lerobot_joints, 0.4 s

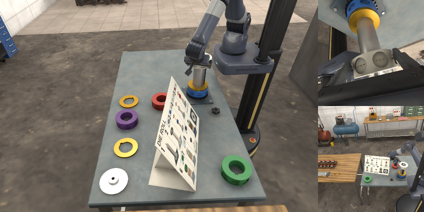R joints -51 49 80 -13 94 -14, 320 239 240, -25 -66 -71, 94 -35 0, 105. Torso joints 575. Base. Camera 542 1227 815, 0 -76 -65, -100 3 -4
{"j1.pos": -50.7, "j2.pos": 48.6, "j3.pos": 80.2, "j4.pos": -13.1, "j5.pos": 94.3, "j6.pos": -14.4, "grip.pos": 96, "t1.pos": 575.2, "forward.pos": 0.0, "left.pos": 0.0, "turn_left.pos": 0.0}

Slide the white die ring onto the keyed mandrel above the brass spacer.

{"j1.pos": -49.2, "j2.pos": 50.9, "j3.pos": 78.6, "j4.pos": -12.5, "j5.pos": 97.4, "j6.pos": -9.1, "grip.pos": 90, "t1.pos": 575.3, "forward.pos": 0.0, "left.pos": 0.0, "turn_left.pos": 0.0}
